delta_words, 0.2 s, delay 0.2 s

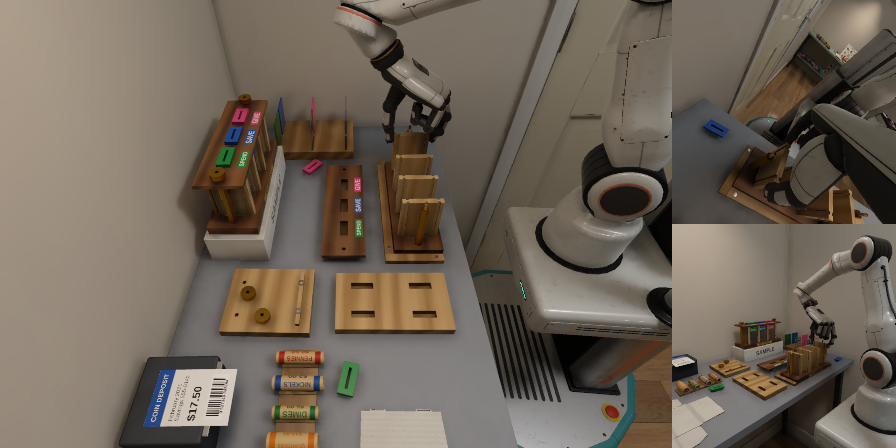R 162 492 724, -4 100 -3, 100 4 -3, 49, tips 22 16 177, 21 110 173, 9 63 90, -14 60 80, -29 54 76. Base. Camera 620, -2 73 68, 100 3 0

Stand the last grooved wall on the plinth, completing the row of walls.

R down 16 close 15t502537494i504468491m500500500r500501499l501500501 B500500500
